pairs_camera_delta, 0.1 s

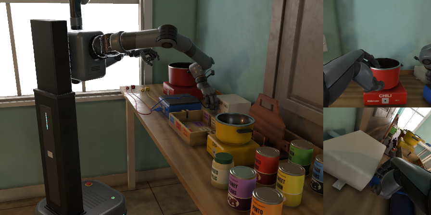R 269 -7 1756, 15 93 34, 29 29 -91, 19, tips 16 28 123, 25 64 124, 6 64 124, -13 41 59. L -45 -284 2004, 66 74 -15, -73 59 -35, 24, tips 16 -18 124, 26 -74 125, 6 -43 75, -13 -40 66. Base. Camera 574, 1 -95 -31

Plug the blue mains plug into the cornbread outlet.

R: position x=+3 y=+0 z=+2 rotation rx=+0.1 ry=+1.9 rz=+0.9 grip=-15 thumb thumb_x=+7 thumb_y=+45 thumb_z=-25 index index_x=-2 index_y=-24 index_z=-10 middle middle_x=+0 middle_y=-22 middle_z=-11 ring ring_x=+0 ring_y=+1 ring_z=-2 | L: position x=+0 y=+0 z=+0 grip=+1 thumb thumb_x=-1 thumb_y=+1 thumb_z=+0 index index_x=+0 index_y=+0 index_z=+0 middle middle_x=+0 middle_y=+0 middle_z=+0 ring ring_x=+0 ring_y=+0 ring_z=+0 | base forward=+0 left=+0 turn_left=+0.0
